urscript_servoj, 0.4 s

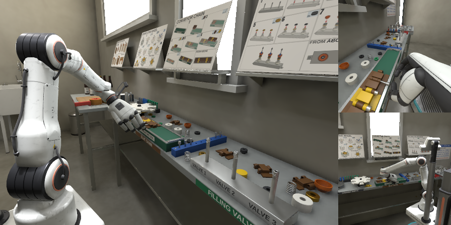R joints -39 9 108 -77 104 138, 540 129 42, 52 -16 -84, -29 -96 0, 9, tips 24 45 154, 25 88 156, 8 62 105, -14 57 94, -31 55 85. Torso joints 267. Base. Camera -39 -573 364, 72 64 -25, 67 -75 1
servoj([-0.6874, 0.1501, 1.8920, -1.3396, 1.8075, 2.4118])
rq_move(239)
set_thumb([0.024, 0.045, 0.154])
set_index([0.025, 0.088, 0.156])
set_middle([0.008, 0.062, 0.105])
set_ring([-0.014, 0.057, 0.094])
set_little([-0.031, 0.055, 0.085])
set_torso([0.267])
set_base([0.000, 0.000, 0.0000])

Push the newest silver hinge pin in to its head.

servoj([-0.6588, 0.1679, 1.8621, -1.3377, 1.7895, 2.3830])
rq_move(240)
set_middle([0.008, 0.062, 0.106])
set_ring([-0.014, 0.057, 0.093])
set_little([-0.030, 0.055, 0.085])
